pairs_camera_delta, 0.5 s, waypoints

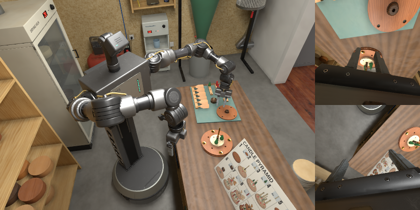R 90 183 937, 8 70 71, 48 -65 59, 110. L 465 -3 1447, -6 89 45, 92 23 -33, 37. Base. Camera 1219, -8 -70 -71

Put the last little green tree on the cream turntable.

R: position x=+0 y=+0 z=+0 | L: position x=+0 y=-71 z=+84 rotation rx=-1.6 ry=-15.0 rz=-15.0 | base forward=+0 left=+0 turn_left=+0.0
